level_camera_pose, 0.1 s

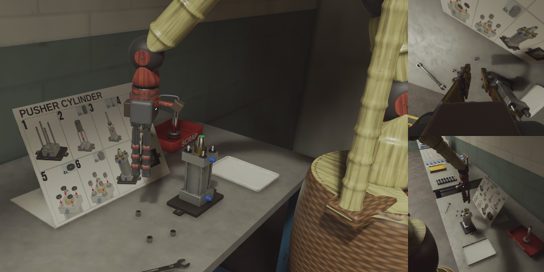R -108 494 1012, 1 100 1, 10 -1 100, 28. Base. Camera 641, 3 37 93, 100 -9 0
R473624503501600501510499600028 B500500500

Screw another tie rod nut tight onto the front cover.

R473639503500600500510500600028
